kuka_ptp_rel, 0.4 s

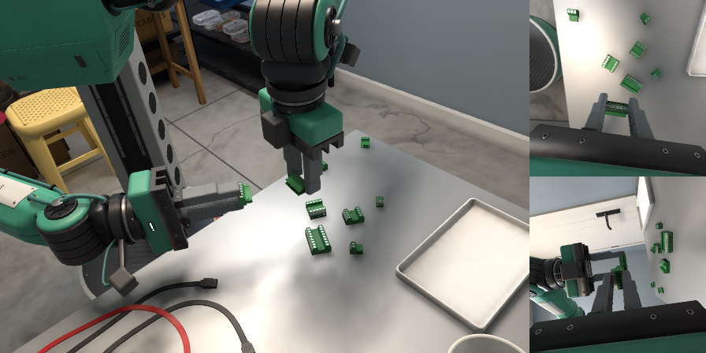R joints 63 -18 -73 50 -36 37 1, 550 423 113, -19 98 1, 0 1 -100, 14. L joints -36 110 28 101 104 -79 -36, 517 518 109, -2 0 -100, 84 55 -1, 30. Torso joints 577. Camera 939 515 473, -76 -9 -64, -2 99 -12

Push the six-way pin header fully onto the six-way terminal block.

R: GRIP(0.0)
L: PTP_REL {A1 -3.69, A2 5.06, A3 3.19, A4 -0.51, A5 2.57, A6 1.68, A7 -18.54}
L: GRIP(0.0)
